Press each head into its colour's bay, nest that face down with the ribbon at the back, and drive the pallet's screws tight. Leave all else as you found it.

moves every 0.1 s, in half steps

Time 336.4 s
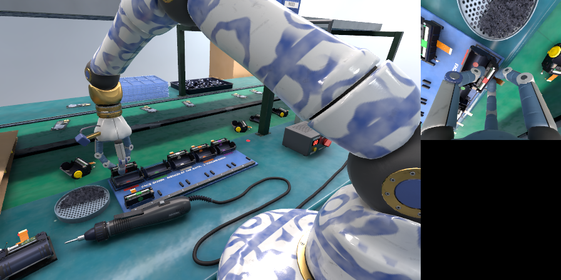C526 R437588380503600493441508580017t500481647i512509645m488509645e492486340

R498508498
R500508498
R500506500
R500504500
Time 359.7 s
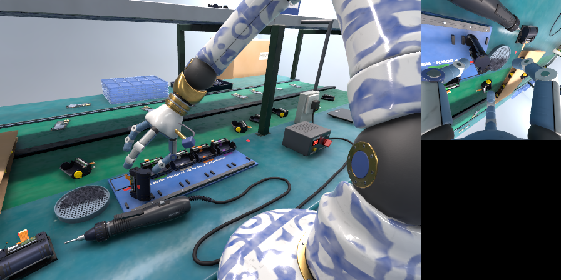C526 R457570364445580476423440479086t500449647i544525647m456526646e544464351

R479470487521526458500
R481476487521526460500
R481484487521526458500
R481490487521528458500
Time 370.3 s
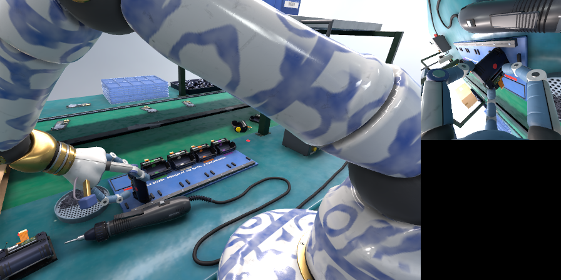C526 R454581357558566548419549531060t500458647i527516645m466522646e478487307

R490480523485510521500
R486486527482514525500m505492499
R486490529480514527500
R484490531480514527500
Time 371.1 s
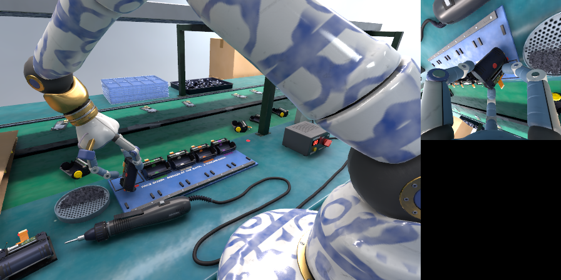C526 R448577367534592518411526538060t500458647i527516645m466521647e489478324

R496500530480506531500
R498500528482504531500m505492498
R498504530482502533500
R502506528482502533500
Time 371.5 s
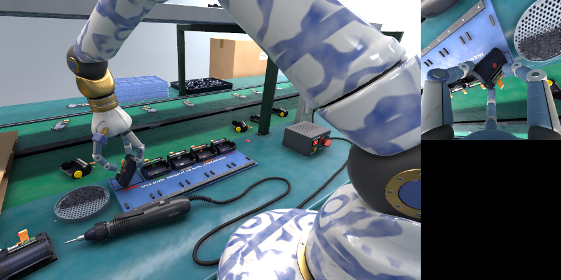C526 R446578373512599504408510538060t500458647i527516645m466521647e497474333

R504510524480500531500
R505512520480500531500
R507516518480500531500
R507518514480500531500
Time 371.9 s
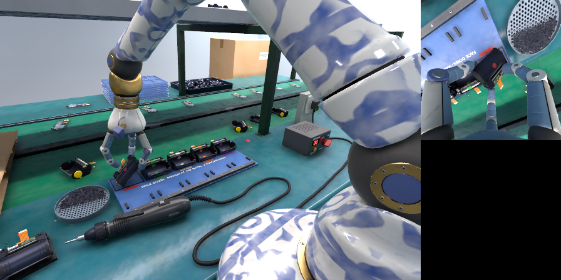C526 R446581377490599490408494539060t500458647i527516645m466521647e507473343

R507520510478500532500m505492499
R506520506478500530500
R508518505482500527500
R506514504486500523500
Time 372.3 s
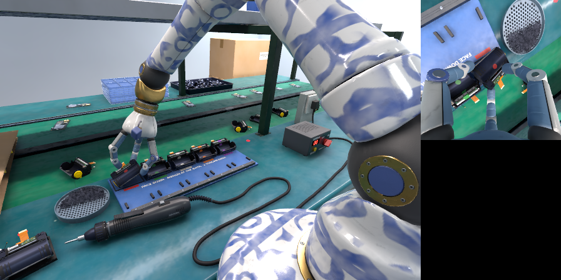C526 R447584378469592476411481541060t500458647i527516645m465521647e517476354

R504512502489500515500m506492498
R502508502493498511500
hold
R502500502498500502500
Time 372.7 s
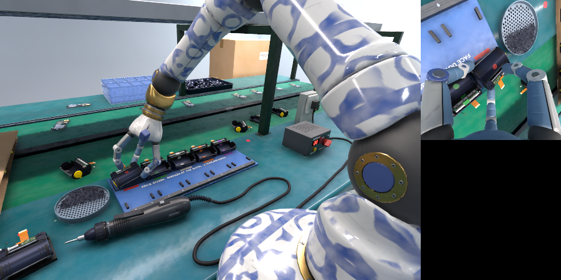C526 R447586379462588471412476542060t500458647i527516645m465521647e522479359

hold
hold
hold
R500506498495506508500
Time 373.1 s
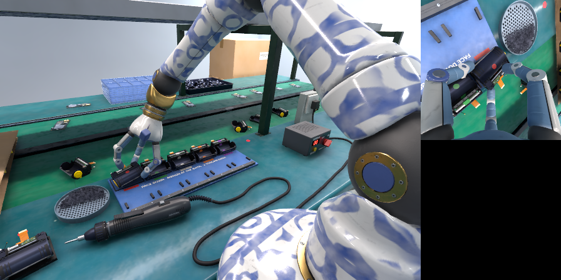C526 R447586379462587470412476542060t500458647i527516645m465520647e522479359

R500510500487512517500
R502512502485512519500
R502512502487508519500
R502508500489504515500
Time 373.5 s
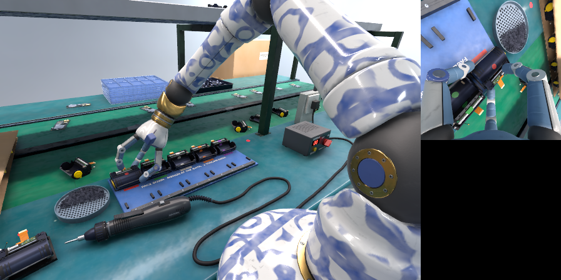C526 R447588379448578466420469551060t500458647i527516645m465520646e529484365

R502504502493502511500
R500502502
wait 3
Rt500503500m503496500
Rt500499500m500499500
Ri501501500m499500500
Rt500498500i502501500m498501500
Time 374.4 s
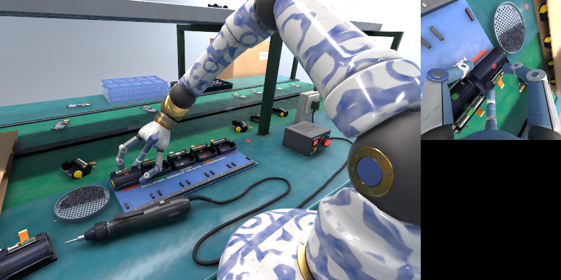C526 R447588379445576464421468552062t500457647i528516645m464521647e532486367

Rt500498500i503502500m498501500
Rt500497500i503502500m497501500
Rt500496500i509505501m496502500
Rt500498500i509505501m497501500
hold
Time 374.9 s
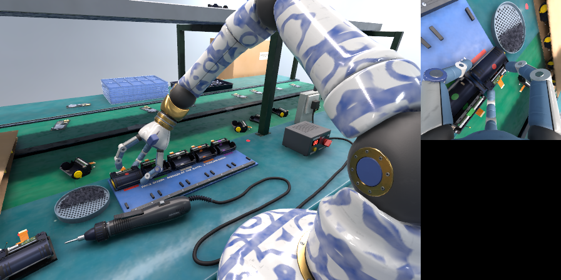C526 R447588379445576464421468552073t500453647i535520646m461523647e532487367

Rt500501500i504503501
hold
R500498500
Ri501500500
R500496500
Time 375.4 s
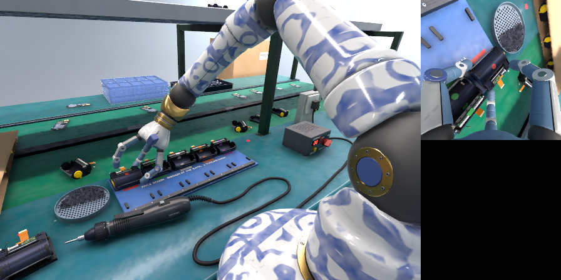C526 R447588379445576464421468552076t500454647i539523647m460523647e532486367

hold
hold
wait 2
R511484507500498498500t500495500i504503500m495503500
R521468513502496496500
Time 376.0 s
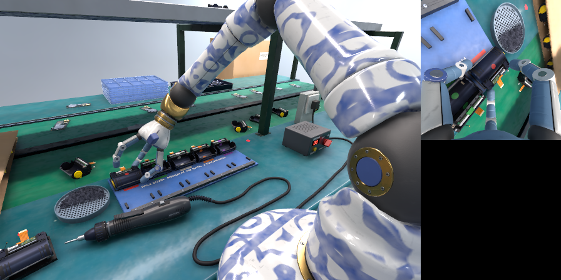C526 R447587379446576464421468552077t500453647i540523647m460523647e532486367

R517458511509484483500m496502500
R506460506516472471500
R496464502521466462500
R496468500521466460500i501500500
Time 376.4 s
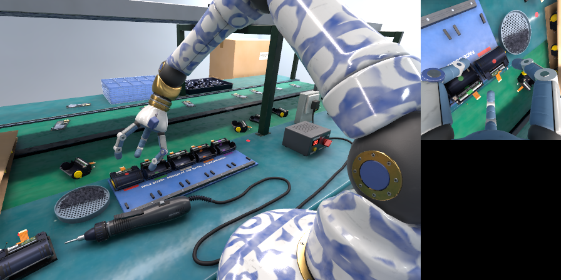C526 R450579381466587465409478535085t500449647i543526647m456525647e523479360

R496476498521464458500
R496480498523464458500
R494486498523464460500
R494488498523464460500
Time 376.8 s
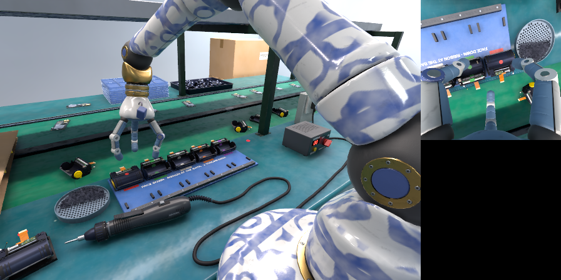C526 R450575381500597475400502508086t500449647i544525647m456525647e509480352

R494496498523464460500
R496500496523464460500
R496504496523464458500
R496506496523466458500
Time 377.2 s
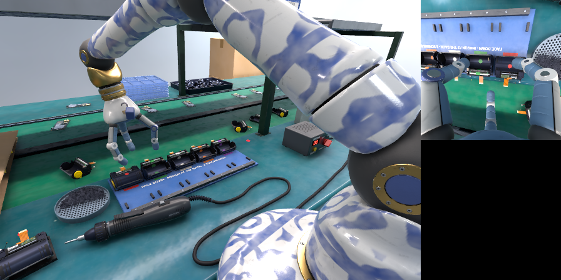C526 R451575382531595495406530485086t500449647i544525647m456525647e496486345

R496512496523466460500
R496516494521464460500
R498522494521462460500
R498526496521464460500
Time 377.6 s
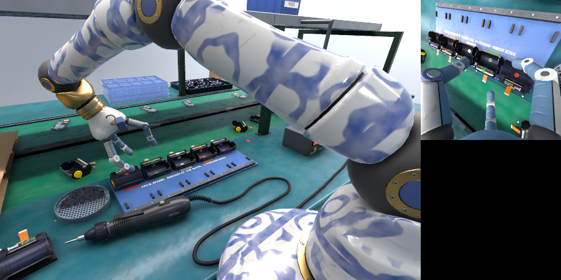C526 R451578382554582519424557470086t500449647i544525647m456525647e484495336

R498526496522468464500
R498522496518474471500
R500516496513482479500
R500510498507488487500
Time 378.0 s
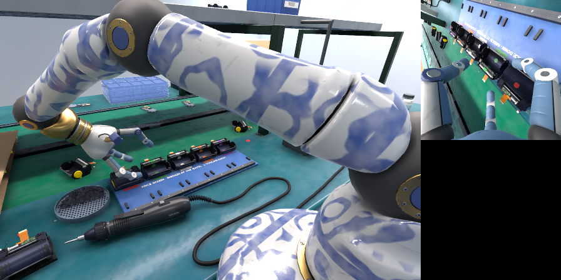C526 R451582382564567539443574465086t500449647i544525647m456525647e477502329

R500506500504494494500
hold
hold
hold
hold
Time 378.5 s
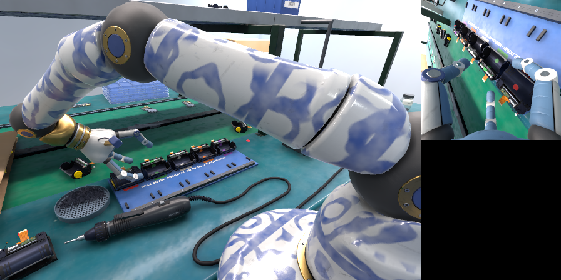C526 R451583382565563543447578465086t500449647i544525647m456525647e476504328

R512516505500496500500t500502500i498499500m502499500
R525530508500494500500t500505499i494496499m507496499
R525528510t500501500i499499500m501499500
R517518509t500505500i494497500m506497500
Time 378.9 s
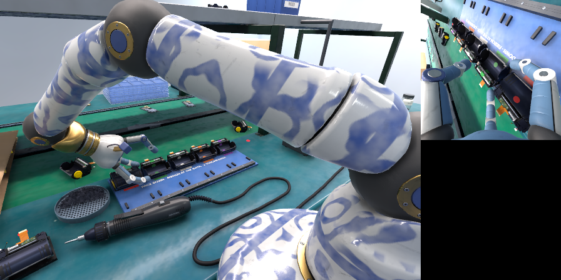C526 R455588384564563544448578464079t500452646i541523646m459523646e477502329

R508508505t500500501i501501500m499501500
R502502502m499501500
Rt500498500
hold
Rt500503499i497498500m503499500
R502500502t500509500i492496500m508496500
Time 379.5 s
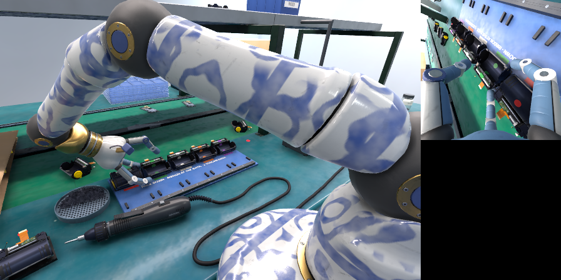C526 R456588384564563544448578464079t500453647i541524646m459524647e477502329

Rt500502500i497498500m503498500
Rt500506499i493496499m507495499
R500500500t500503500i501500500m499500500
Rt500505500
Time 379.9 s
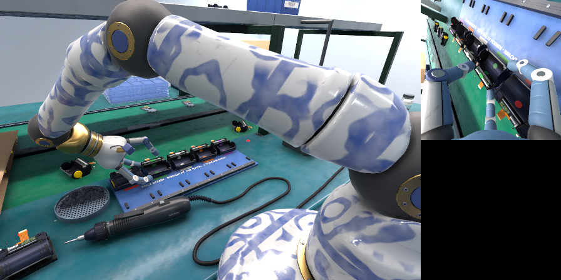C526 R456589384564563544448578464067t500460646i537520646m463520646e477502330

Rt500500501i498500500m502500500
Rt500502499i493497499m507497499
Rt500504499i490495499m510495499
Rt500505499
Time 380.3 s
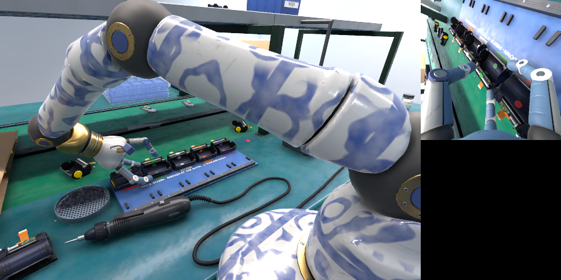C526 R456589384564563544448578464064t500462646i536520646m464520646e477503330

hold
hold
hold
Rm509497498
hold
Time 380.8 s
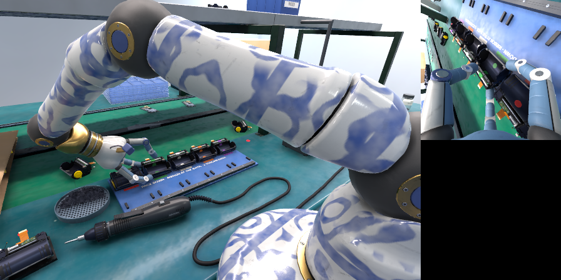C526 R456589384564563544448578464061t500466646i536518647m464518647e477502330

hold
R502500502
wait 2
R504492502495500510500
R508484503487500521500
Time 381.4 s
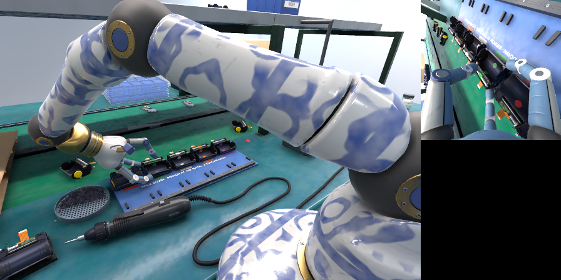C526 R456588384562565544446576463060t500466646i536518647m464518646e478500330

R511478507480502525500
R509480507478502528500
R509480507476502530500
R508480503478500532500
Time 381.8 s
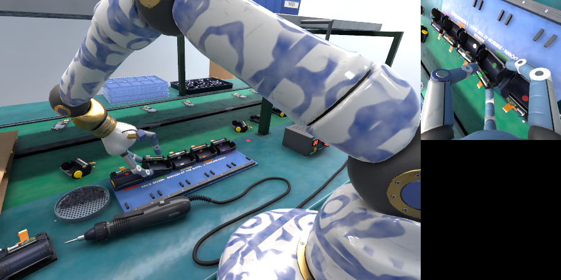C526 R457585385550580534434560454060t500466646i536518647m464517646e488487335

R508482505478500532500
R508484505476502530500
R508484505476502530500
R508484505478500532500
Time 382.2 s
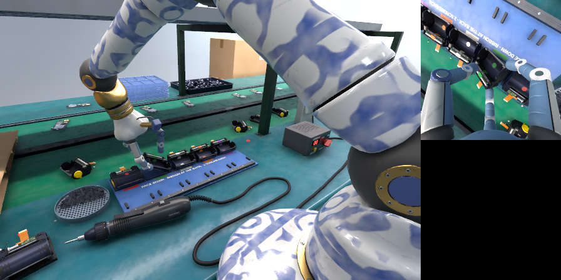C526 R458582386528594517422533446060t500466646i536518647m464517646e500478341

R510486505478500532500
R510488505478500530500
R512490503476500530500
R514490501476500530500
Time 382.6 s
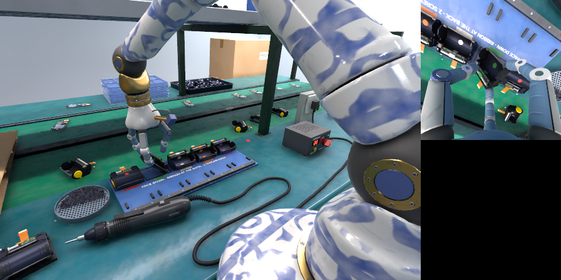C526 R459579386507600502418507443060t500466646i536518647m464517646e512473347

R516492501476500530500
R518494497476500530500
R522498492476500528500
R526498492474500528500
